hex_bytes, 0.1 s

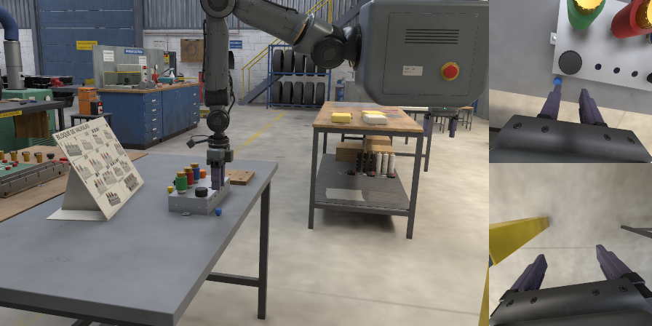R 800 280 1749, 0 100 0, -100 0 5, 94. L -78 391 1341, 0 100 0, 22 0 98, 35. Base. Camera 485, 0 23 97, 100 -2 0

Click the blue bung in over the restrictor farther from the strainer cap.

8008008008008008000007EC7B58818008008009F5800800800
